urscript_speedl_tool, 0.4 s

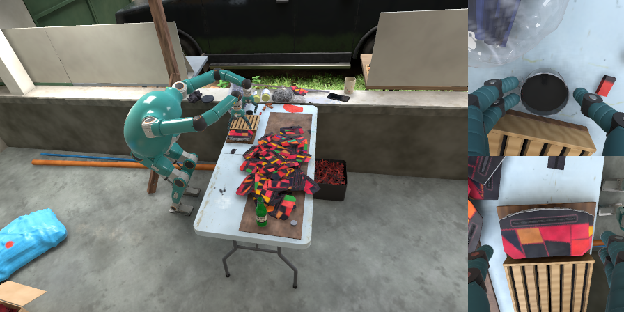R -98 1202 1663, -1 100 0, -98 -1 21, 126, tips 0 -75 145, 12 74 147, -12 74 146. L -27 1283 1953, 1 100 0, 100 -1 1, 66, tips 0 42 145, 12 -41 146, -12 -40 146. Base. Camera 1312, -7 66 75, 99 11 0

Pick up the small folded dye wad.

speedl(in_tool([0.000, 0.000, 0.000, 0.00, 0.00, 0.00]), a=5) # right
rq_move(0) # right
set_thumb([0.000, 0.000, 0.000]) # right
set_index([0.000, 0.000, 0.000]) # right
set_middle([0.000, 0.000, 0.000]) # right
speedl(in_tool([0.000, 0.000, -0.003, 0.00, 0.00, 0.00]), a=5) # left
rq_move(120) # left
set_thumb([0.000, 0.000, 0.000]) # left
set_index([0.000, 0.000, 0.000]) # left
set_middle([0.000, 0.000, 0.000]) # left
set_base([0.000, 0.000, 0.000])
